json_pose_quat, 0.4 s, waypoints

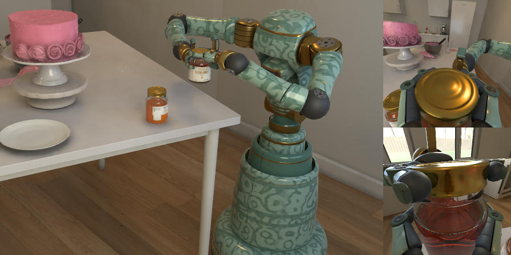R 405 -61 939, 36 93 0, 93 -36 0, 52, tips 0 -30 95, 0 33 95. L 402 -101 981, 2 -100 0, -100 -2 1, 31, tips 0 23 95, 0 -18 94. Camera 1499 995 1438, -64 -64 -42, -72 69 5
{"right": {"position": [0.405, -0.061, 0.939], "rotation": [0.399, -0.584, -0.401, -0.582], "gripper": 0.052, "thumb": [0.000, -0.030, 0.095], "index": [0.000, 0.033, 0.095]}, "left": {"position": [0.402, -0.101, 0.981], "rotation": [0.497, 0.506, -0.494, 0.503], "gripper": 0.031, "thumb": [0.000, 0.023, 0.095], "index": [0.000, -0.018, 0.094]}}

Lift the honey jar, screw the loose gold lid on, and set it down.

{"right": {"position": [0.405, -0.061, 0.940], "rotation": [0.401, -0.583, -0.401, -0.582], "gripper": 0.038, "thumb": [0.000, 0.004, 0.082], "index": [0.000, -0.020, 0.067]}, "left": {"position": [0.398, -0.101, 0.980], "rotation": [0.530, 0.467, -0.532, 0.467], "gripper": 0.015, "thumb": [0.000, -0.006, 0.082], "index": [0.000, 0.022, 0.064]}}
